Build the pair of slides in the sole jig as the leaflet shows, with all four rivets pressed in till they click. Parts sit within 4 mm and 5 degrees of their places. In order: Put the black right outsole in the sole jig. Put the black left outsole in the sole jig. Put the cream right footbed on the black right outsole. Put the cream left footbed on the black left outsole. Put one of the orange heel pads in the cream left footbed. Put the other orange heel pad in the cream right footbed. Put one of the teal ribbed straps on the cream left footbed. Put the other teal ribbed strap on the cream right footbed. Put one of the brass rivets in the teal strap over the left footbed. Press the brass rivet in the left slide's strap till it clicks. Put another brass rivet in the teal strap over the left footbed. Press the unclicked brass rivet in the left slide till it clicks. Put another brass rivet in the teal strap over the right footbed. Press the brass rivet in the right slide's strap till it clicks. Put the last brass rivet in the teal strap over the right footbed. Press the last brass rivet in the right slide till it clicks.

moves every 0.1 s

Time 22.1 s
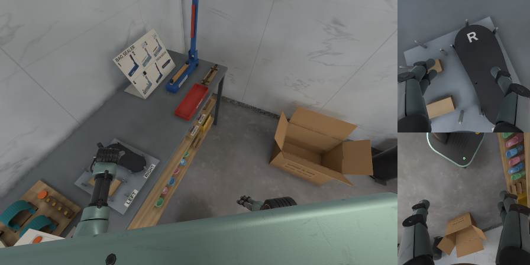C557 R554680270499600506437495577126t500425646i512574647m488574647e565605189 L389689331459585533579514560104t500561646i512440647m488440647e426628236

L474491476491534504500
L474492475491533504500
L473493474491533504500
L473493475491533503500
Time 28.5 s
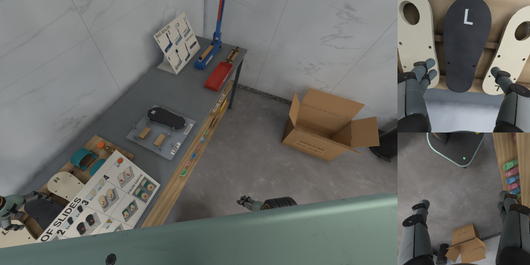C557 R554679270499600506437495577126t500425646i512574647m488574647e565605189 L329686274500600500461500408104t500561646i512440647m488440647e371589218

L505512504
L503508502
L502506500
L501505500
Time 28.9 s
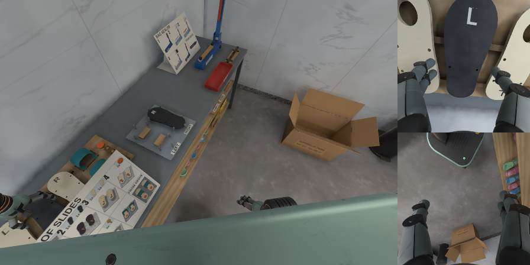C557 R554679270499600506437495577126t500425646i512574647m488574647e565605189 L330690275500600500461500408104t500561646i512440647m488440647e374593220

hold
hold
hold
L501499499
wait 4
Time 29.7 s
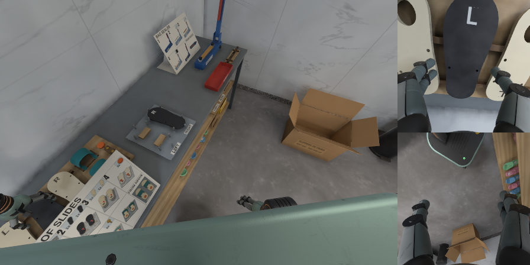C557 R554679270499600506437495577126t500425646i512574647m488574647e565605189 L330691275500600500461500408104t500561646i512440647m488440647e374594221

L500508500500501501500
L499517500
L500520500
L500518500
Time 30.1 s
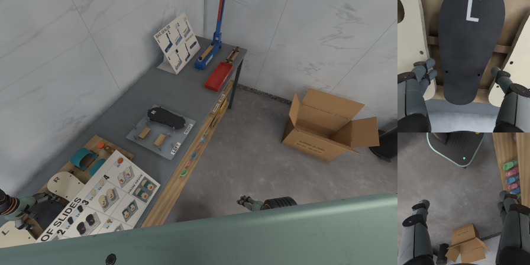C557 R554679270499600506437495577126t500425646i512574647m488574647e565605189 L329698275500600500460500408104t500561646i512440647m488440647e377599225

L501516500
L501514500
L501507499
hold
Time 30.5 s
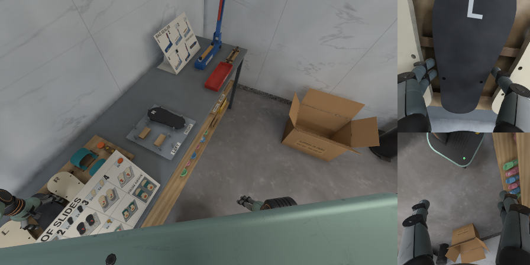C558 R554679270499600506437495577126t500425646i512574647m488574647e565605189 L329703274500600500460500408104t500561646i512440647m488440647e380602229

L501499499
Lt500496500i500504500m500503500
Lt500489500i500511500m500511500
Lt500489500i500511500m500511500
Lt500500501i500499500m500500501
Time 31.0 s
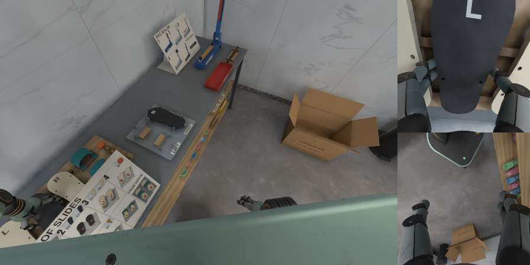C557 R554679270499600506437495577126t500425646i512574647m488574647e565605189 L329703274499600500460500408095t500557645i512445647m488444647e380603229

Lt500493501i500503501m500504501
Lt500484501i500509501m500510501
Lt500481500i500513501m500514500
Lt500481500i500516500m500517500
Lt500480499i500517500
hold
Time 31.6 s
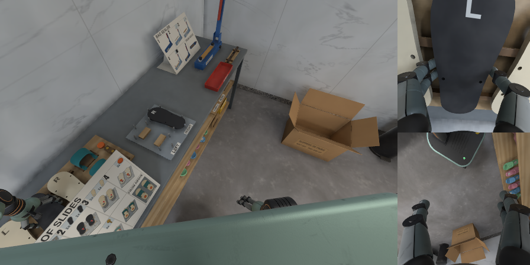C557 R554679270499600506437495577126t500425646i512574647m488574647e565605189 L329703274499600500460500408093t500556646i512445647m488445647e380602229

Li500515500
L501497500
L501490500
L501483500500499500500
L504480501500494500500
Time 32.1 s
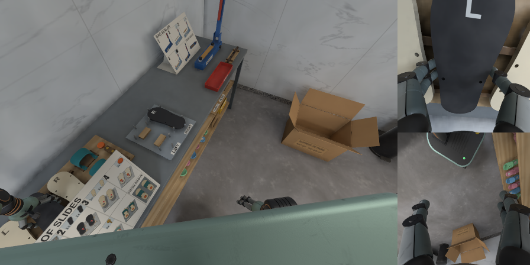C558 R554679270499600506437495577126t500425646i512574647m488574647e565605189 L329699274499600500460500408093t500556645i512445647m488445647e379601226

L507480503500488500500
L511481505500484500500
L512482506500481500500
L513483507500480499500
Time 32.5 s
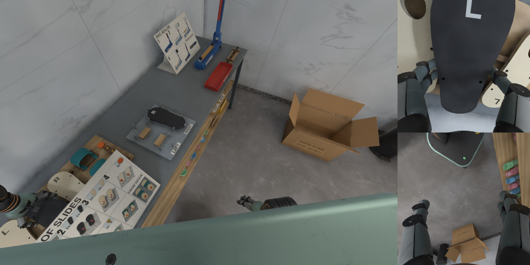C557 R554679270499600506437495577126t500425646i512574647m488574647e565605189 L333692276499600500481500402093t500556645i512445647m488445647e375596221

L513483507500481499500
L513483507500481500500
L514485506500481500500
L514486507500481500500
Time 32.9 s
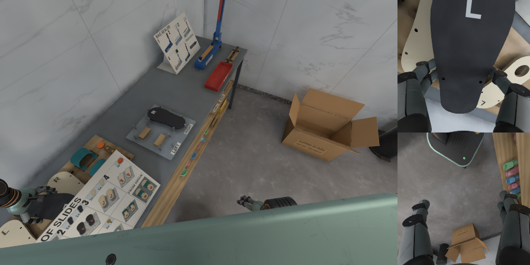C557 R554679270499600506437495577126t500425646i512574647m488574647e565605189 L338686279499600500509500400093t500556645i512445647m488445647e373591218

L514488507500481499500
L514492507500482500500
L512496506500485500500
L508498504500491500500
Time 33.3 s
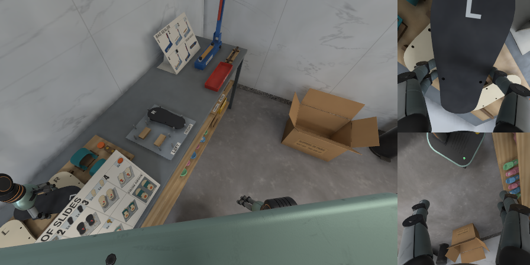C557 R554679270499600506437495577126t500425646i512574647m488574647e565605189 L343683282500600499534499406093t500556645i512445647m488445647e372590217

hold
hold
L501499499500500500500
hold
hold
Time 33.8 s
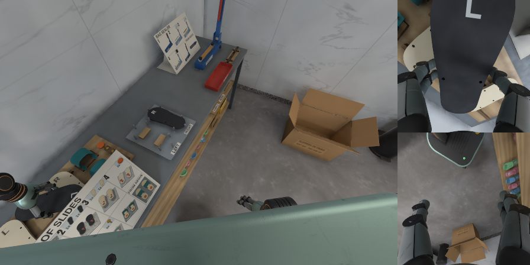C557 R554679270499600506437495577126t500425646i512574647m488574647e565605189 L344683283500600499537499407093t500556645i512445647m488445647e372590217

L501498500500500500500
B504496500
B512490500
B522482500
B530475500
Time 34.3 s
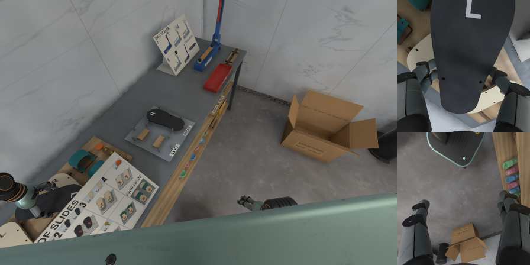C557 R555679271499600507437494577126t500425646i512574647m488574647e567605191 L345683284500600500537500407093t500556645i512445647m488445647e373590219

B537468500
B543463499
B548459499
B550457500
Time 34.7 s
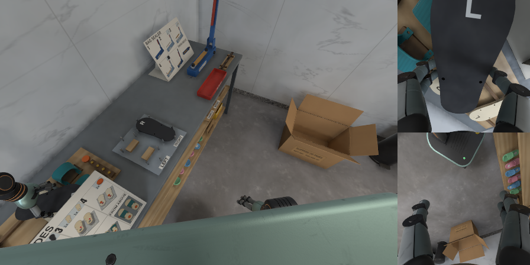C557 R555680270499600506437495577126t500425646i512574647m488574647e568605192 L344682283500600499537499407093t500556645i512445647m488445647e374590220

B552455500
B551456499
B550457499
B546461500
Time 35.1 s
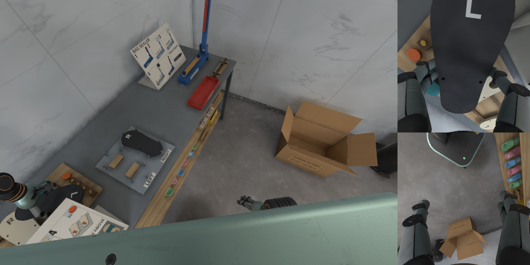C557 R554679270499600506437495577126t500425646i512574647m488574647e567605192 L344683283500600499537499407093t500556645i512445647m488445647e374590220

B541465500
B534471500
B527477500
B519485500
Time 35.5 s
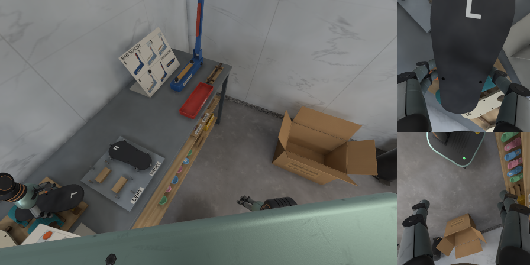C558 R554680269499600506437495577126t500425646i512574647m488574647e565605189 L343682282500600499537499407093t500556645i512445647m488445647e372590217

B509492499
hold
hold
hold
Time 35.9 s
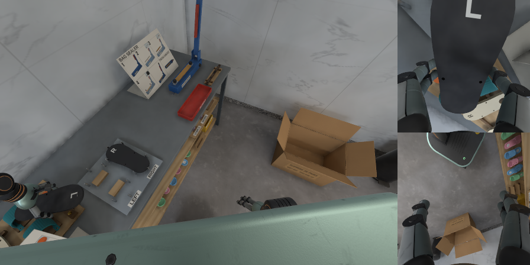C558 R554679269499600506437495577126t500425646i512574647m488574647e565605189 L344682282500600499537499407093t500556645i512445647m488445647e372590217

hold
hold
hold
hold
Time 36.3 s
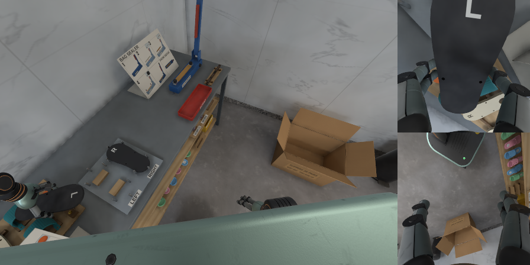C558 R554679269499600506437495577126t500425646i512574647m488574647e565605189 L344683283500600499537499407093t500556645i512445647m488445647e372590217

hold
hold
hold
L505498508500490500500
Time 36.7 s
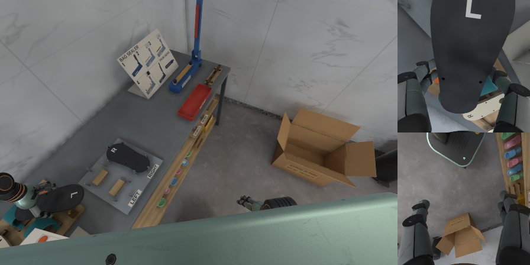C557 R554679270499600506437495577126t500425646i512574647m488574647e565605189 L344683283500600499537499407093t500556645i512445647m488445647e372590217

L510498516500480500500
L514499521500473500500
L516499521500470500500
L517499519500468500500
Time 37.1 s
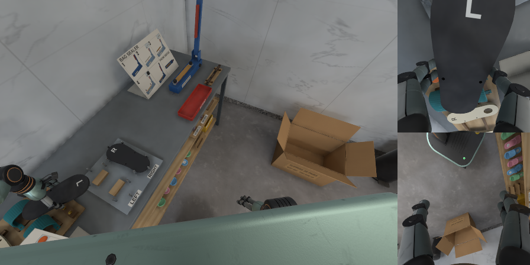C558 R554679269499600506437495577126t500425646i512574647m488574647e565605189 L348683290501600499567499425093t500556645i512445647m488445647e376597221

L518499517500467500500
L519499515500468500500
L519499514500468501500
L520499514500467500500
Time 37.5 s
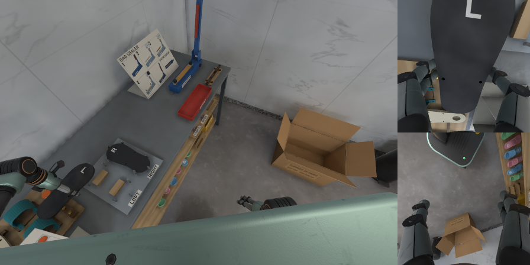C557 R554679270499600506437495577126t500425646i512574647m488574647e565605189 L355683296501600499591499459093t500556645i512445647m488445647e380603225

L520499512500468500500
L520500512500468500500
L520500511500468500500
L521501511500468500500
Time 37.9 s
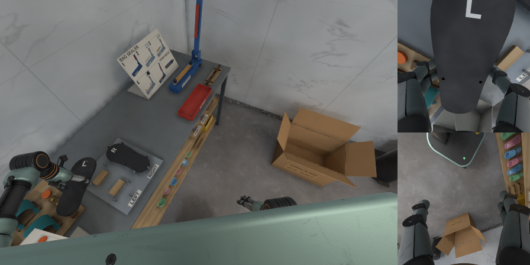C558 R554679269499600506437495577126t500425646i512574647m488574647e565605189 L363683302501600499600499506093t500556645i512445647m488445647e385607228

L522501510500468500500
L522501509500468500500
L523502509500467500500
L524503508500468500500
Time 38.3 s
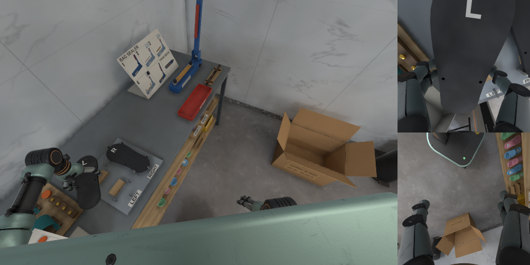C558 R554679269499600506437495577126t500425646i512574647m488574647e565605189 L373684306501600500583499556093t500556645i512445647m488445647e391613230

L526504507500468500500
L527505504500468500500
L526506503500471500500
L521507501500479500500
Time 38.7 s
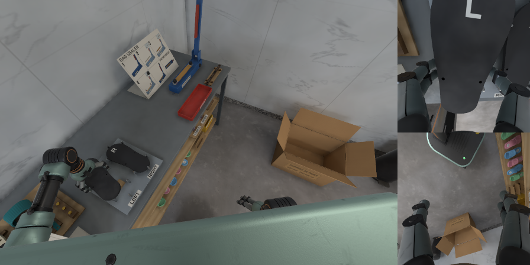C558 R554679269499600506437495577126t500425646i512574647m488574647e565605189 L384687309501600501550499587093t500556645i512445647m488445647e398618231

L513507500500487500500
L507507499
L503507499500498500500
L500505499
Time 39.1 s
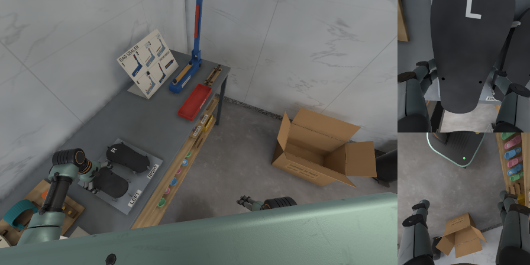C558 R554679269499600506437495577126t500425646i512574647m488574647e565605189 L387690309501600501539499592093t500556645i512445647m488445647e402620232

L500501500
hold
hold
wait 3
L500503499
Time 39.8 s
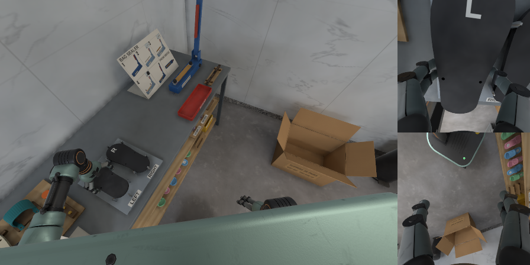C558 R554679269499600506437495577126t500425646i512574647m488574647e565605189 L387691309501600501539499592093t500556645i512445647m488445647e402620232

L499508499
L499511499
L500510499
L501511499500500501500
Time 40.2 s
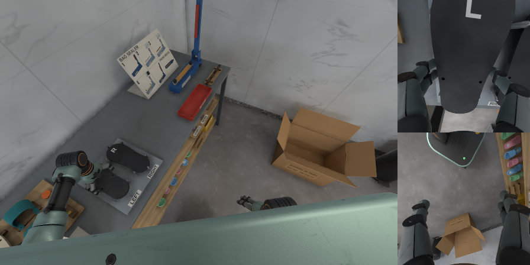C558 R554679269499600506437495577126t500425646i512574647m488574647e565605189 L387695309501600500539499592093t500556645i512445647m488445647e403620233

L501511500
L501512500
L500510500
L501506499
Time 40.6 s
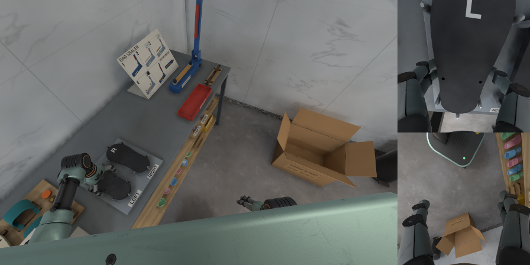C558 R554679269499600506437495577126t500425646i512574647m488574647e565605189 L387701309501600500539499592093t500556645i512445647m488445647e405621234

hold
hold
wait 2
L500499500t500490501i500508501m500508501
Lt500501500i500500501m500500501
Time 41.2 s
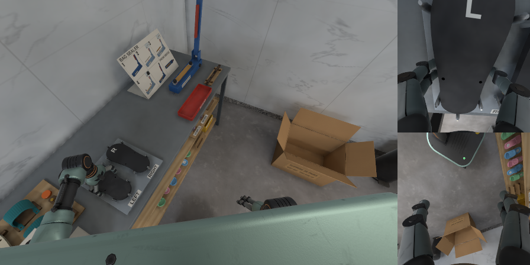C558 R554679269499600506437495577126t500425646i512574647m488574647e565605189 L387701309501600500539499592094t500556645i512445647m488445647e406622234

Lt500501500i500498500m500498500
Lt500502500i500498500m500498500
Lt500503500i500497500m500497500
Lt500505500i500496500m500496500
Lt500503500m500497500
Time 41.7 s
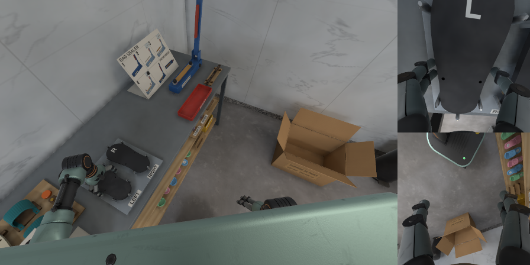C558 R554680270499600506437495577126t500425646i512574647m488574647e565605189 L387701309501600500539499592104t500561645i512441647m488440647e406622234

hold
L500492499
L500479499
L491473495501500501500t500502500i500498500m500498499
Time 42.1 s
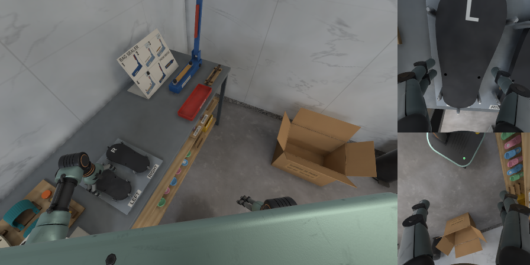C558 R554680269499600506437495577126t500425646i512574647m488574647e565605189 L386697309500600501539499592105t500562645i512440647m488440647e404621233

L474478488501500502500
L460485479501500503500t500501500
L454488474502500504500
L454490470502500504500
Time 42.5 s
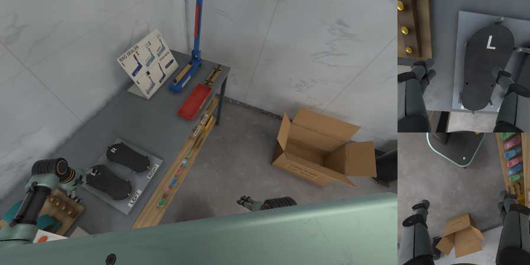C558 R554680269499600506437495577126t500425646i512574647m488574647e565605189 L372690301496600503539499592108t500563645i512438647m488438646e391613224

L455491469502500504500
L456492467502500505500
L457493466502500505500
L458494466502500505500
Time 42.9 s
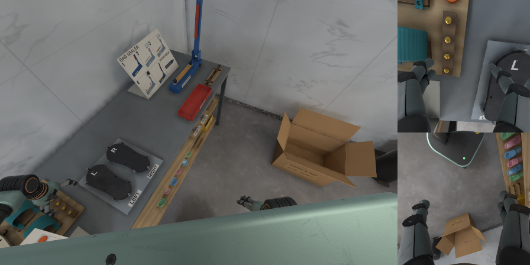C557 R554679270499600506437495577126t500425646i512574647m488574647e565605189 L353687288489599505539499592108t500563645i512438647m488438646e378597214

L458495466502500504500
L458496465501500504500
L459496464501500505500
L459496462502500505500
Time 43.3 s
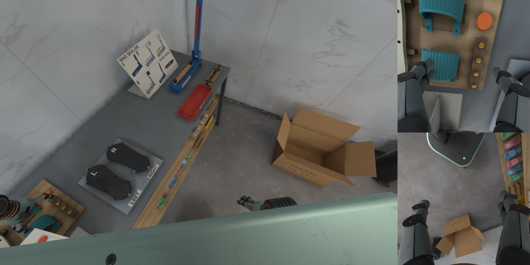C557 R554679270499600506437495577126t500425646i512574647m488574647e565605189 L333686271482598508539499592108t500563645i512438647m488438646e369580210

L460497462502500505500
L460498462502500505500
L461499461502500505500
L462500460502499505500
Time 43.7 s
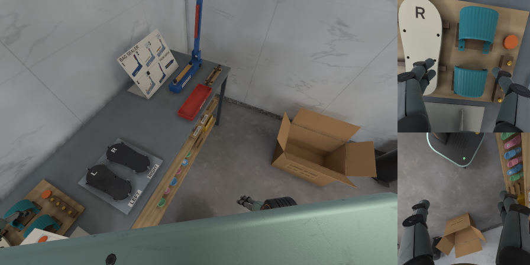C557 R554679270499600506437495577126t500425646i512574647m488574647e566605189 L315685255476596511539499592108t500563645i512438647m488438646e365569210

L464501459501499505500
L466503457501500505500
L470505458502500506500
L479506466502500505500
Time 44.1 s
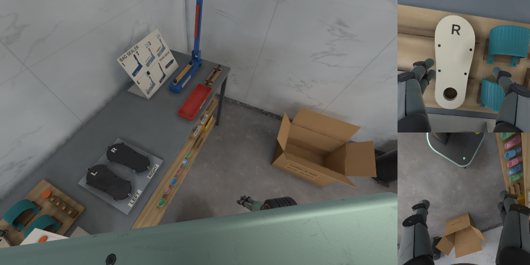C557 R554679270499600506437495577126t500425646i512574647m488574647e566605189 L301688238469594514539500592108t500563645i512438647m488438646e367573206

L489506477
L496507488500500502500
L499507496
L501506500
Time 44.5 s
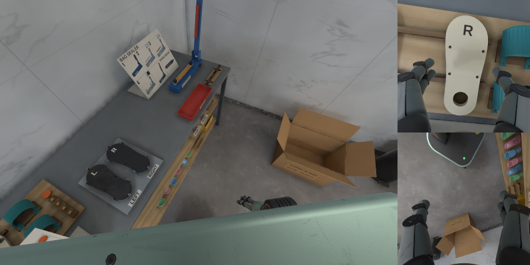C557 R554679270499600506437495577126t500425646i512574647m488574647e566605189 L299691233467593514539500592108t500563645i512438647m488438646e370579204

hold
hold
hold
hold
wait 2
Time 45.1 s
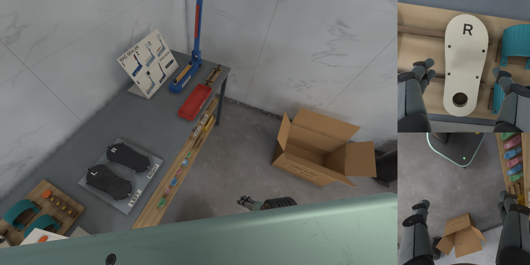C557 R554679270499600506437495577126t500425646i512574647m488574647e566605189 L299691234467593514539500592108t500563645i512438647m488438646e371580204

L501508501
L501516501
L502520501
L502518501
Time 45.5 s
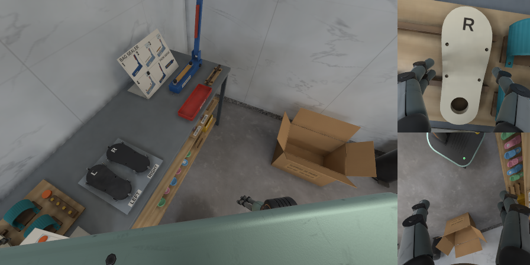C557 R554679270499600506437495577126t500425646i512574647m488574647e566605189 L299698234467593514539500592108t500563645i512438647m488438646e374588207

L501516501
L502514500
L502508500
hold
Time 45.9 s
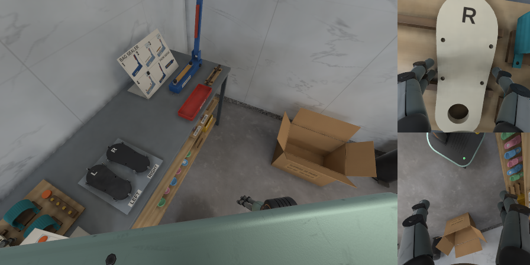C557 R554679270499600506437495577126t500425646i512574647m488574647e566605189 L300703234467593514539500592108t500563645i512438647m488438646e377596212

hold
Lt500495500i500503499m500505500
Lt500487500i500511499m500513500
Li500511500m500513500
Lt500492500i500506500m500506500
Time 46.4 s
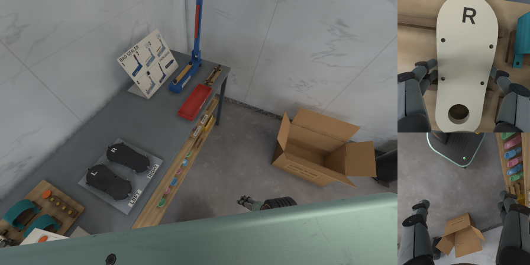C557 R554679270499600506437495577126t500425646i512574647m488574647e566605189 L299703234467593514539500592095t500556645i512444646m488444646e377596213

Lt500500501i500503501m500503501
Lt500492502i500509501m500509501
Lt500483501i500514501m500515501
Lt500481501i500514501m500515501
Lt500478500i500517500m500517500
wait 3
L501493500
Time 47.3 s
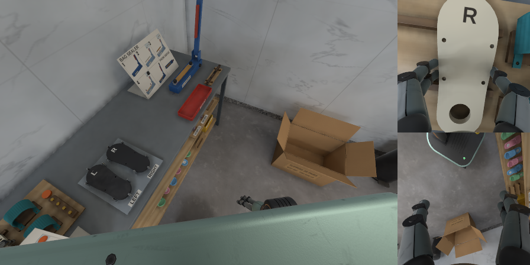C557 R554679270499600506437495577126t500425646i512574647m488574647e565605189 L299703234467593514539500592092t500557646i512447647m488447647e377596213

L500487500
L500483500
L501485501
L502490501
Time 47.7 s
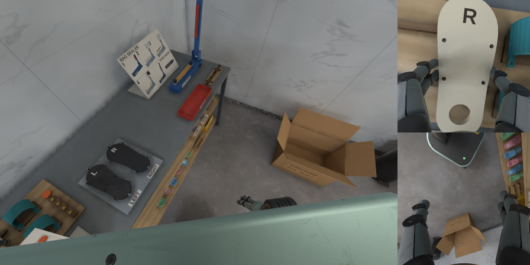C557 R554679270499600506437495577126t500425646i512574647m488574647e566605189 L299698234467593514539500592092t500557646i512447647m488447647e375589207

hold
hold
hold
L506489512
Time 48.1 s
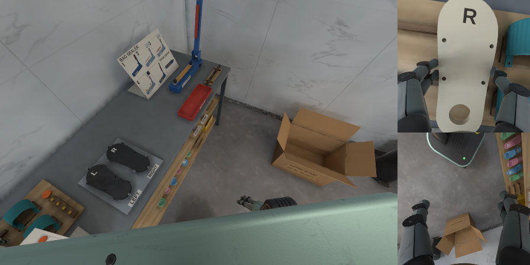C557 R554679270499600506437495577126t500425646i512574647m488574647e566605189 L299697234467593514539500592092t500557646i512447647m488447647e374588207

L512479524
L520475535
L528478540
L533481544
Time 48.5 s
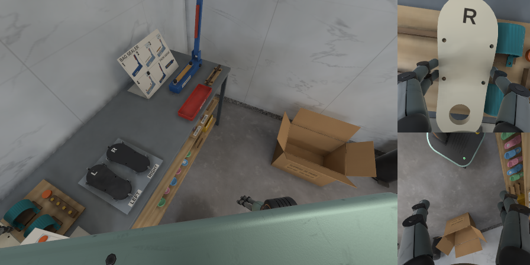C557 R554679270499600506437495577126t500425646i512574647m488574647e566605190 L305689245466593514539500592092t500557646i512447647m488447647e368574206

L535485543
L537487545
L537489543
L538490543
